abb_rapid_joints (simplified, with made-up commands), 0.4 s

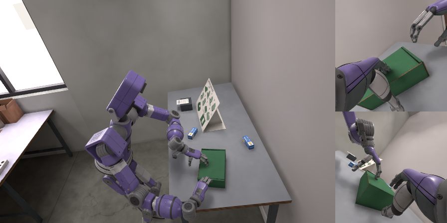R joints 48 19 -3 66 98 -77 -86, 548 -126 94, 22 65 -73, 23 69 68, 65, tips 15 7 124, 21 87 125, 4 87 125, -12 87 122. L joints 68 31 -76 115 7 -87 79, 480 45 80, 15 1 -99, -99 -5 -15, 96, tips 15 12 123, 21 -105 124, 4 -106 125, -12 -106 122. Torso joints 467. Base. Camera 724 -889 1226, -31 76 -58, 95 25 -17
T_ROB_R: MoveAbsJ [47.7,19.3,-3.3,65.5,98.0,-77.0,-85.7], v10, fine, tool0;
T_ROB_R: g_MoveTo 64.8;
T_ROB_R: Set_thumb [15.0,6.9,124.3];
T_ROB_R: Set_index [21.2,86.6,125.2];
T_ROB_R: Set_middle [3.8,86.7,125.3];
T_ROB_R: Set_ring [-12.1,87.4,122.0];
T_ROB_L: MoveAbsJ [67.8,30.8,-75.5,115.0,7.4,-87.5,78.9], v10, fine, tool0;
T_ROB_L: g_MoveTo 96.0;
T_ROB_L: Set_thumb [15.2,11.9,123.1];
T_ROB_L: Set_index [21.0,-105.1,124.1];
T_ROB_L: Set_middle [3.8,-105.7,125.2];
T_ROB_L: Set_ring [-12.3,-106.3,121.9];
Set_torso [467.2];
Set_base [0.0,0.0,0.0];

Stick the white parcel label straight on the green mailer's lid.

T_ROB_R: MoveAbsJ [45.0,22.2,-1.2,70.8,99.6,-78.7,-82.7], v100, fine, tool0;
T_ROB_R: g_MoveTo 65.0;
T_ROB_R: Set_thumb [14.9,6.8,124.3];
T_ROB_R: Set_index [21.3,86.3,125.3];
T_ROB_R: Set_middle [3.9,86.6,125.3];
T_ROB_R: Set_ring [-12.0,87.5,122.1];
T_ROB_L: MoveAbsJ [72.3,31.9,-72.8,119.3,14.3,-91.6,76.1], v150, fine, tool0;
T_ROB_L: g_MoveTo 95.6;
T_ROB_L: Set_thumb [15.2,11.0,122.9];
T_ROB_L: Set_index [21.0,-105.2,125.1];
T_ROB_L: Set_middle [3.9,-105.7,124.9];
T_ROB_L: Set_ring [-12.4,-105.9,121.6];
Set_base [0.1,0.0,0.0];
